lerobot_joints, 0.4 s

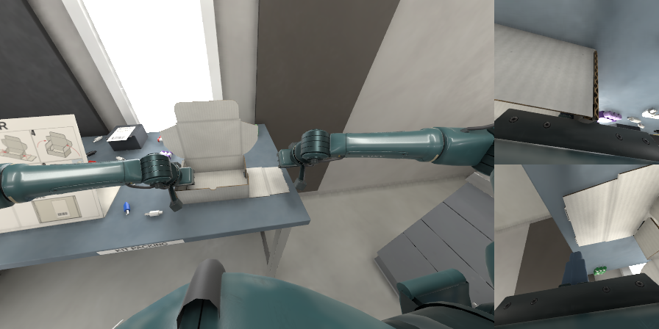R joints 93 58 -106 118 -131 65 -102, 513 -243 64, 59 -4 -80, 8 100 1, 0. L joints 90 36 -108 106 -131 62 -99, 540 125 21, 56 -5 -82, 8 100 0, 9. Torso joints 336. Base. Camera 110 -17 452, 74 -15 -66, -19 -98 0
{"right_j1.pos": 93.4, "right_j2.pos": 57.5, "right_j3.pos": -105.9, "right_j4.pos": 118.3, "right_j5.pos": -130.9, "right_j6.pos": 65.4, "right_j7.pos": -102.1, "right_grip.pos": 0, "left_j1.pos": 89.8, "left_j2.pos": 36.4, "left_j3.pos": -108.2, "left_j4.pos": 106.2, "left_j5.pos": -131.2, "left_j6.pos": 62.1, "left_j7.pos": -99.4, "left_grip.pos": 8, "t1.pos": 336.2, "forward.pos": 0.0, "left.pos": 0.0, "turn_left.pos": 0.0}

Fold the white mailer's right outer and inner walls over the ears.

{"right_j1.pos": 92.6, "right_j2.pos": 60.1, "right_j3.pos": -106.5, "right_j4.pos": 118.0, "right_j5.pos": -131.5, "right_j6.pos": 63.5, "right_j7.pos": -104.0, "right_grip.pos": 3, "left_j1.pos": 87.8, "left_j2.pos": 36.6, "left_j3.pos": -109.3, "left_j4.pos": 106.4, "left_j5.pos": -136.9, "left_j6.pos": 61.2, "left_j7.pos": -96.2, "left_grip.pos": 0, "t1.pos": 335.3, "forward.pos": 0.0, "left.pos": 0.0, "turn_left.pos": 0.0}
